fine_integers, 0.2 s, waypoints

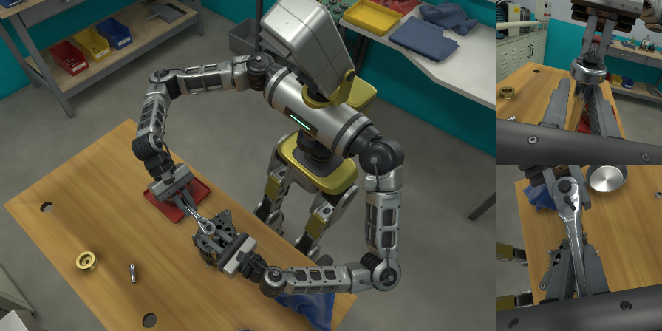R 467 -61 324, -2 66 -75, 100 2 -1, 13. L 468 22 300, 17 -98 0, -98 -17 0, 23. Base. Camera 656 381 1176, -39 -43 -82, -74 68 0
46724,-6098,32359,-17855,-18094,-6542,1283,46803,2218,29980,13346,-11172,13353,2272,0,0,0

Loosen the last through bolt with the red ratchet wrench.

46432,-6107,32361,-17886,-18154,-6622,0,46378,2201,29979,13342,-11167,13358,2267,21,8,2
